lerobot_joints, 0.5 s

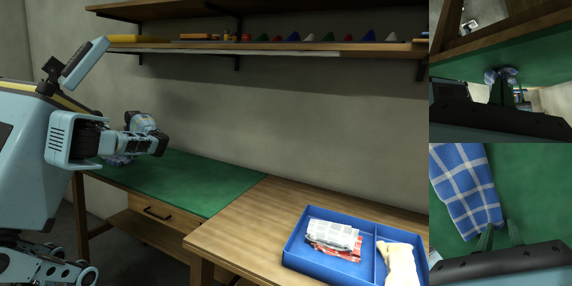R joints 108 8 -72 82 76 -102 -12, 528 8 32, -4 3 -100, 99 -14 -4, 30. L joints 108 48 -78 69 132 -89 70, 551 247 45, -30 -73 -62, 82 -53 22, 3. Torso joints 322. Base. Camera -477 -1053 513, 84 47 -27, 50 -86 5
{"right_j1.pos": 108.3, "right_j2.pos": 8.2, "right_j3.pos": -72.2, "right_j4.pos": 81.8, "right_j5.pos": 76.0, "right_j6.pos": -101.9, "right_j7.pos": -11.9, "right_grip.pos": 27, "left_j1.pos": 107.6, "left_j2.pos": 47.8, "left_j3.pos": -78.4, "left_j4.pos": 69.2, "left_j5.pos": 132.4, "left_j6.pos": -89.4, "left_j7.pos": 69.9, "left_grip.pos": 2, "t1.pos": 321.5, "forward.pos": 0.0, "left.pos": 0.0, "turn_left.pos": 0.0}

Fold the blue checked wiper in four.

{"right_j1.pos": 106.9, "right_j2.pos": 8.3, "right_j3.pos": -73.0, "right_j4.pos": 81.5, "right_j5.pos": 74.8, "right_j6.pos": -100.6, "right_j7.pos": -12.4, "right_grip.pos": 27, "left_j1.pos": 107.6, "left_j2.pos": 47.8, "left_j3.pos": -78.4, "left_j4.pos": 69.2, "left_j5.pos": 132.4, "left_j6.pos": -89.4, "left_j7.pos": 69.9, "left_grip.pos": 0, "t1.pos": 321.6, "forward.pos": 0.0, "left.pos": 0.2, "turn_left.pos": 0.0}
